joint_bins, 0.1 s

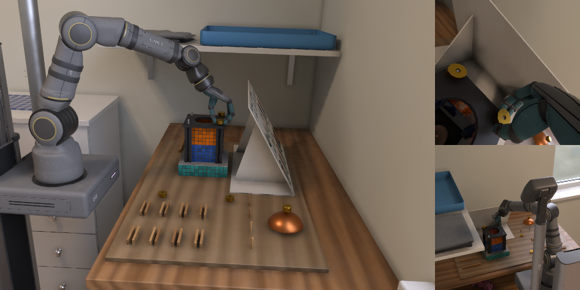R joints 1 12 31 101 -33 40 46, 507 185 996, -2 0 -100, 100 3 -2, 19, tips 12 24 104, 21 55 106, 6 56 105. Torso joints 495. Base. Camera 579 -1007 1344, -6 94 -34, 100 8 3

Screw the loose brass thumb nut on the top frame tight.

113 141 122 111 119 161 168 11 128 128 128 128 127 127 128 128 128 128 128 128 128
